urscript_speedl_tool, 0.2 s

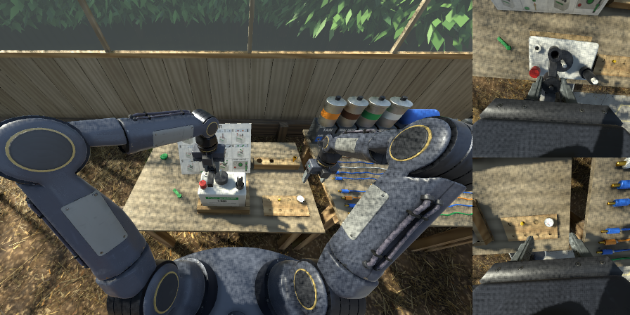R 348 602 393, 0 100 0, 100 0 0, 72. L -97 508 383, 0 100 0, 100 0 -2, 34. Base. Head 0 49. Camera 798, 0 75 66, 100 0 0

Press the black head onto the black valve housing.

speedl(in_tool([0.000, 0.002, 0.001, 0.00, 0.00, 0.00]), a=5) # right
rq_move(89) # right
speedl(in_tool([0.005, 0.236, -0.021, -0.01, -0.01, 0.03]), a=5) # left
rq_move(252) # left
set_base([0.000, 0.000, 0.00])
set_head([0.00, 0.00])
